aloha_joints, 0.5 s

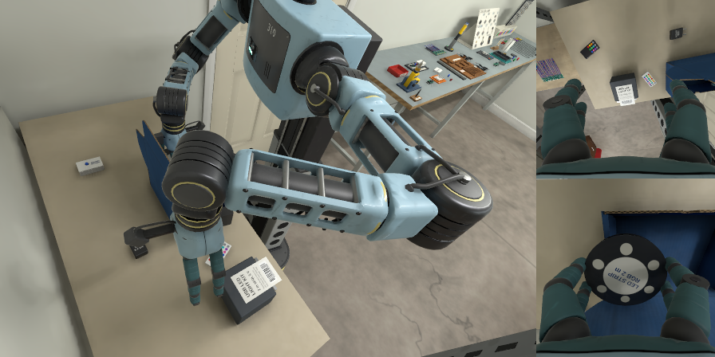R joints 30 18 -66 108 35 -103 -31, 329 -16 121, 0 -1 -100, -21 98 -1, 99, tips 19 -57 132, 19 57 132, -19 58 132, -19 -58 132. L joints 13 95 -9 118 -84 92 -63, 378 397 344, 0 0 -100, 0 -100 0, 112, tips 19 66 131, 19 -66 131, -19 -66 131, -19 66 131. Torso joints 840. Base. Camera 441 594 811, -40 -52 -75, -90 39 21
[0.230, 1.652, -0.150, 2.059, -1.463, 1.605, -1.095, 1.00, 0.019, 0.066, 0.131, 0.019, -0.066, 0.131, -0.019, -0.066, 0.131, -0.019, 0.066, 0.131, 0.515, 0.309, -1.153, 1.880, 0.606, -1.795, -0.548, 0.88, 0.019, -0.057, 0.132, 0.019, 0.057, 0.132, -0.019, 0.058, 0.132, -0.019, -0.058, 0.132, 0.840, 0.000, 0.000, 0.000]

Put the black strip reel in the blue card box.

[0.230, 1.651, -0.148, 2.062, -1.463, 1.606, -1.091, 1.00, 0.019, 0.066, 0.131, 0.019, -0.066, 0.131, -0.019, -0.066, 0.131, -0.019, 0.066, 0.131, 0.539, 0.109, -1.221, 1.688, 0.552, -1.762, -0.505, 0.75, 0.019, -0.046, 0.134, 0.019, 0.038, 0.135, -0.019, 0.038, 0.135, -0.019, -0.038, 0.135, 0.840, 0.000, 0.000, 0.000]
